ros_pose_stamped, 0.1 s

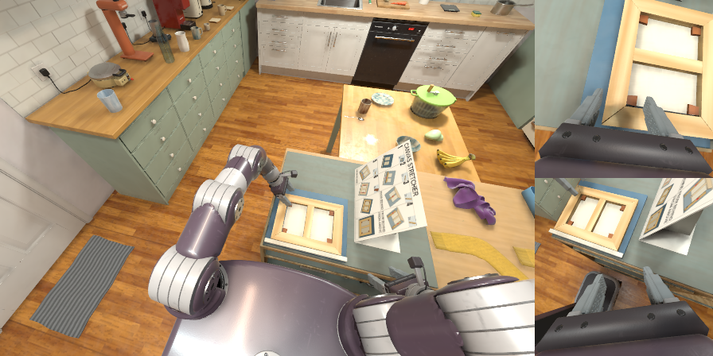R 237 -303 214, 50 27 -82, 49 -87 1, 66. L 545 34 73, 0 -53 -85, -100 1 -1, 72. Base. Camera 14 15 934, 57 14 -81, 23 -97 0
right_pose: {position: {x: 0.2373, y: -0.3032, z: 0.2141}, orientation: {x: -0.922, y: -0.246, z: -0.289, w: 0.071}}
right_gripper: {position: 0.0659}
left_pose: {position: {x: 0.5446, y: 0.0338, z: 0.0730}, orientation: {x: 0.675, y: -0.684, z: 0.198, w: 0.194}}
left_gripper: {position: 0.0716}
base: {forward: 0.0000, left: 0.0000, turn_left: 0.000}

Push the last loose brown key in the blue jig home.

right_pose: {position: {x: 0.2374, y: -0.3032, z: 0.2141}, orientation: {x: -0.922, y: -0.246, z: -0.289, w: 0.070}}
left_pose: {position: {x: 0.5423, y: 0.0562, z: 0.0767}, orientation: {x: 0.682, y: -0.695, z: 0.164, w: 0.160}}
base: {forward: 0.0000, left: 0.0002, turn_left: 0.000}
